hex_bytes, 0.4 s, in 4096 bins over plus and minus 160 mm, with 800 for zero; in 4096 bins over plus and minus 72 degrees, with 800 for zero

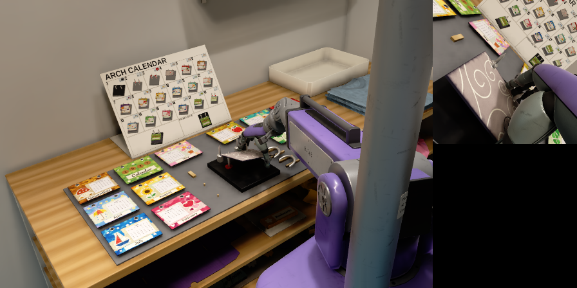R 69 720 1132, -2 99 12, -68 -10 72, 93, tips 14 -6 123, 21 102 119, 4 102 123, -12 103 120, -28 96 101. Base. Camera 785, -3 51 86, 100 6 0

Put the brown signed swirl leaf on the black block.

8018007F47F78008000838047C47F07FE82B7F58058157FE800800800800800800800800800
